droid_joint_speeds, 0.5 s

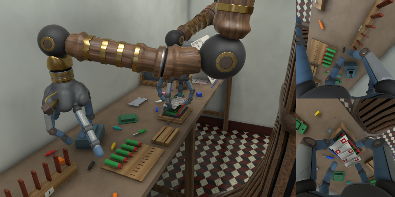R joints 55 47 -129 106 36 -75 -16, 415 -107 84, 0 0 -100, -1 100 0, 108, tips 0 -64 179, 57 0 178, 0 64 179, -57 0 178. L joints 6 3 17 101 0 -103 -133, 522 419 157, 0 0 -100, 34 94 0, 19, tips 0 19 179, 146 0 157, 0 -19 179, -146 0 157. Torso joints 633. Base. Camera 35 820 513, 46 -80 -39, -88 -47 -5

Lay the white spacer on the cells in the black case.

[-0.07, 0.05, -0.02, -0.03, 0.04, 0.06, -0.17, 0.52, 0.000, -0.008, 0.002, 0.011, 0.000, 0.003, 0.000, 0.012, 0.004, -0.011, 0.000, 0.003, 0.00, 0.00, 0.00, 0.00, 0.00, 0.00, 0.00, 0.90, 0.000, 0.000, 0.000, 0.000, 0.000, 0.000, 0.000, 0.000, 0.000, 0.000, 0.000, 0.000, 0.000, 0.000, 0.000, 0.000]
